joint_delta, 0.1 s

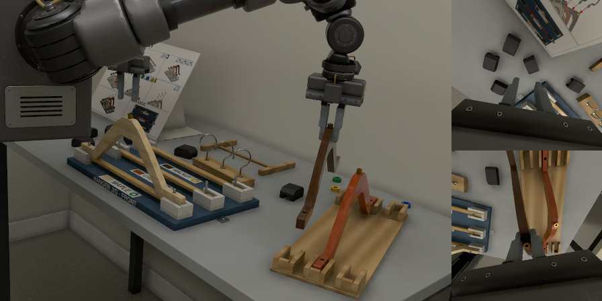R joints 117 21 -125 79 -70 29 -77, 611 -246 1038, 0 0 -100, 69 -73 0, 16. L joints 120 65 -124 124 -78 6 14, 401 430 962, 0 0 -100, 74 -67 0, 32. Torso joints 733. Base. Camera -139 -1176 1359, 46 84 -30, 89 -45 9

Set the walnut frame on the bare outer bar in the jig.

R539465521532484528463484 L500501500499500500499500
